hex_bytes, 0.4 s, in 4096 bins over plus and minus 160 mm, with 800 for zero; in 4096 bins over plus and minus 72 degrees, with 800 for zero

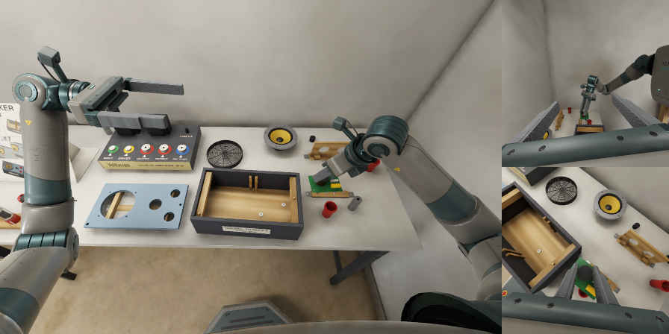R 223 555 405, -19 93 31, 84 0 54, 35. L -171 282 393, 100 7 -2, -1 -13 -99, 128. Base. Camera 724, 0 79 62, 100 0 0

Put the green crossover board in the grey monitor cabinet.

9E33FB8CC7D7806844CF77FF8017FB800800800000800800800
